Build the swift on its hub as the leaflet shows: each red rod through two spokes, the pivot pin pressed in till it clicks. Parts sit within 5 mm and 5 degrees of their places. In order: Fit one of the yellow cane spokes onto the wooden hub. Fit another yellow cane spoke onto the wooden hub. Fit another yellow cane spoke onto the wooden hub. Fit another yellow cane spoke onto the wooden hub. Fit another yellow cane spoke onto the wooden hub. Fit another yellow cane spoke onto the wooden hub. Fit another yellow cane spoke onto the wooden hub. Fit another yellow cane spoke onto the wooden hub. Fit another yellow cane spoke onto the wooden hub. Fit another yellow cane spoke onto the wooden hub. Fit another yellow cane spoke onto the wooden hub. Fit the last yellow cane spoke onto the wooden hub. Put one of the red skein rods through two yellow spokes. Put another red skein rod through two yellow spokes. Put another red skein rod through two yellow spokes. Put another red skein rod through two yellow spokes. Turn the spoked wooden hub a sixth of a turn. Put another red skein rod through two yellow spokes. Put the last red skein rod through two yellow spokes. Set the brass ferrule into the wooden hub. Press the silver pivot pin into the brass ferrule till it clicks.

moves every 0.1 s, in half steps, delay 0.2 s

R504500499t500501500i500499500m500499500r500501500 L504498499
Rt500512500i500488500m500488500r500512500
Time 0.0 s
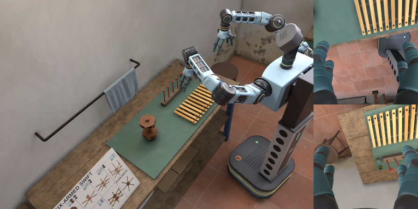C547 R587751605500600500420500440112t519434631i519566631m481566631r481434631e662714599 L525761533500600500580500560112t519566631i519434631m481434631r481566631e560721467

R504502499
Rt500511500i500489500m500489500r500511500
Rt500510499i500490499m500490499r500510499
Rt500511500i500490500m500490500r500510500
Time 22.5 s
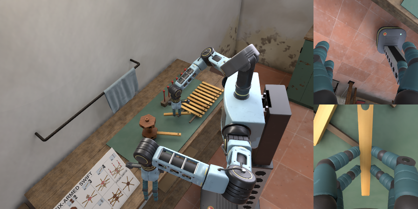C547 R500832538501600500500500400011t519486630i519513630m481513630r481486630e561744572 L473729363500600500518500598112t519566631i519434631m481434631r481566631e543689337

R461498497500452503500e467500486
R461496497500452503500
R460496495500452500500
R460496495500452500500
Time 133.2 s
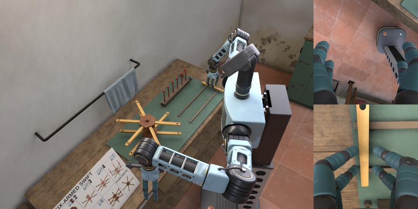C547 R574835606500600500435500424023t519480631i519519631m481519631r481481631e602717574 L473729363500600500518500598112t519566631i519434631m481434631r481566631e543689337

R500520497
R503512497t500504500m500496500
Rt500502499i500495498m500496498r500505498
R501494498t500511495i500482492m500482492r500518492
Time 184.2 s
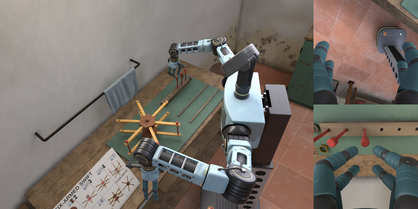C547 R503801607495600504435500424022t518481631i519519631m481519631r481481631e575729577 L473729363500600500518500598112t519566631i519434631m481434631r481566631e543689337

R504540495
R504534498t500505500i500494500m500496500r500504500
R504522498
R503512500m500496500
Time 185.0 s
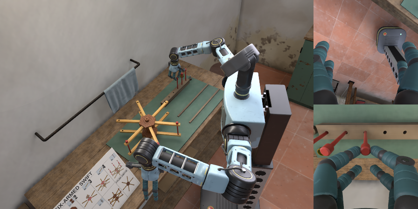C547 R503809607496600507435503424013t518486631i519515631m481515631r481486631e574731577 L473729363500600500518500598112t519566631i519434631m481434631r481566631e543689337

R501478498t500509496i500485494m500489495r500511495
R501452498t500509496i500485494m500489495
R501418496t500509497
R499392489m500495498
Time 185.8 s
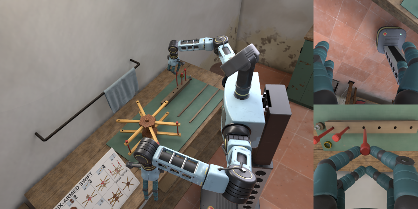C547 R502791604495600507436502424010t518486630i519513631m481506628r481494628e577728578 L473729363500600500518500598112t519566631i519434631m481434631r481566631e543689337

R463426379497500500500
R461428375e464484496 Le500500500
R460430372
R460432372
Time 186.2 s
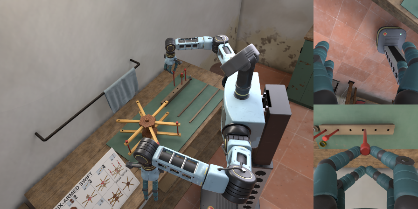C547 R496777587495600507435502424010t518486630i519513631m481506628r481494628e576726577 L473729363500600500518500598112t519566631i519434631m481434631r481566631e543689337

R459438370
R457448366497500500500
R457466364
R458486365
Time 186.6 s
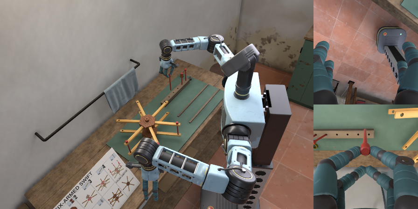C547 R489766566495600506435502424010t518486630i519513631m481506628r481494628e568723576 L473729363500600500518500598112t519566631i519434631m481434631r481566631e543689337

R466498384e429492473
R473502410e447490477
R485502446e470492486
Re485500493
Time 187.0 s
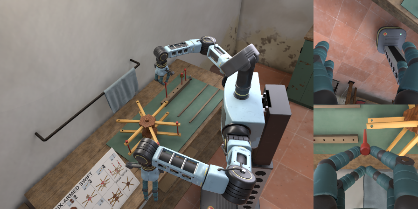C547 R482763545495600506435501424010t518486630i519513631m481506628r481494628e555722572 L472729363500600500518500598112t519566631i519434631m481434631r481566631e543689337

hold
R503500500497500500500
hold
hold
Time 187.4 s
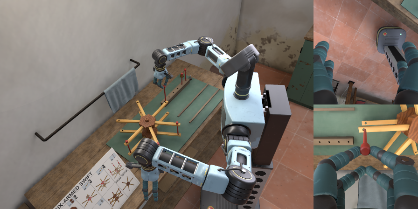C547 R481764540495600505435501424010t518486630i519513631m481506628r481494628e551721571 L473729363500600500518500598112t519566631i519434631m481434631r481566631e543689337

R502504510494500501500
R502508520492500501500
R501510530486500501500
R502512533486500501500
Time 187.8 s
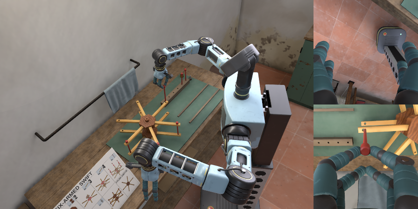C547 R480764541495600503435499424010t518486630i519513631m481506628r481494628e552722571 L472729363500600500518500598112t519566631i519434631m481434631r481566631e543689337

R501514524
R501518511
R500522503
R501528498
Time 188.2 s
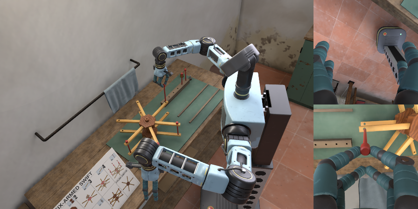C547 R480766545494600496435494424010t518486630i519513631m481506628r481494628e555723572 L473729363500600500518500598112t519566631i519434631m481434631r481566631e543689337

R503540497
R503558497
R503584497
R501604496
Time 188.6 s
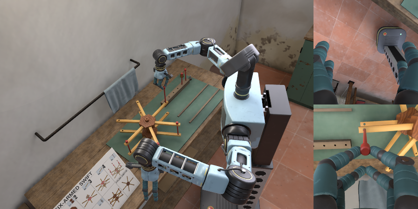C547 R480772545494600496435494424010t518486630i519513631m481506628r481494628e555725572 L472729363500600500518500598112t519566631i519434631m481434631r481566631e543689337

R501606493e497528497
R501594493e491522495
R503562497
R504532498
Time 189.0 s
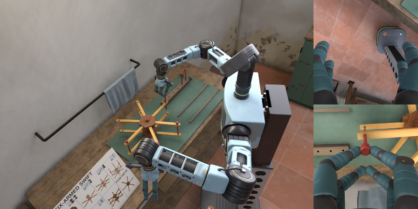C547 R480788544495600496435494424010t518486630i519513631m481506628r481494628e555729572 L472729363500600500518500598112t519566631i519434631m481434631r481566631e543689337

hold
hold
hold
hold
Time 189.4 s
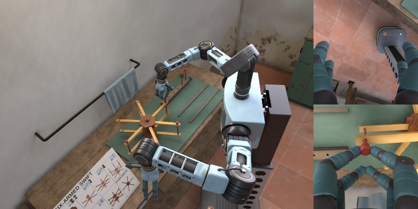C547 R480794544494600496436494424010t518486630i519513631m481506628r481494628e555731572 L473729363500600500518500598112t519566631i519434631m481434631r481566631e543689337

hold
R502498501
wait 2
R502504501
R502510501
R503516500
R503522500
R501526498
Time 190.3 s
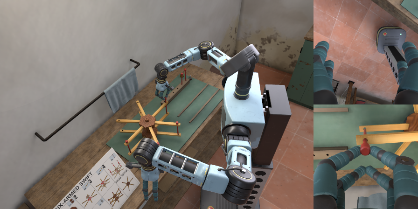C547 R480795544494600496435494424010t518486630i519513631m481506628r481494628e555731572 L473729363500600500518500598112t519566631i519434631m481434631r481566631e543689337

R501528498
R501526498
R503520500
R503512500
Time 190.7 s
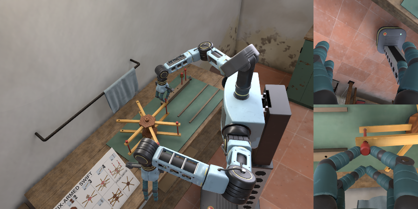C547 R480799544494600496435494424010t518486630i519513631m481506628r481494628e554732572 L473729363500600500518500598112t519566631i519434631m481434631r481566631e543689337

Ri501486494
Ri501486494
Ri501486494
Ri501486494
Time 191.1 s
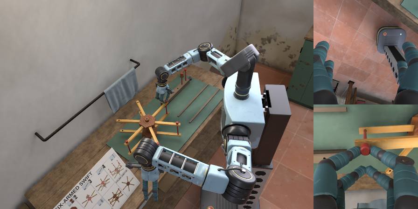C547 R480801544494600496435494424010t518486630i519513631m481506628r481494628e554733572 L473729363500600500518500598112t519566631i519434631m481434631r481566631e543689337

Ri501486494
Rt500505498i501493497m500497499r500503499
R503500500t500499500i500500501m500499500r500500499
Rt500498500i500502500m500502500r500498500
Rt500496500i500504500m500504500r500496500
Rt500492500i500509499m500511501r500490501
Rm500512502r500488502
Ri500506500m500511503r500489503
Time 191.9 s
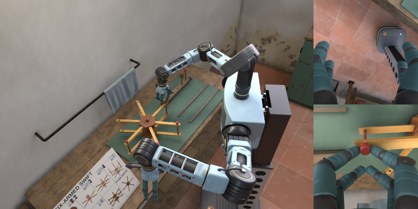C547 R480802544494600496435494424017t518483630i519516631m481509628r481491628e554733572 L473729363500600500518500598112t519566631i519434631m481434631r481566631e543689337

Rm500508502r500493502
Rr500496501
hold
Rr500498500
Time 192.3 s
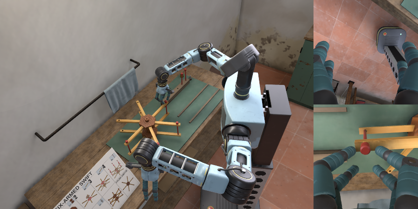C547 R480802544494600496435494424030t518477631i519523631m481521631r481479630e554733572 L473729363500600500518500598112t519566631i519434631m481434631r481566631e543689337

hold
R501488498
R503470500
R504456501500494500500
R507454504500482500500
R510460503502470501500
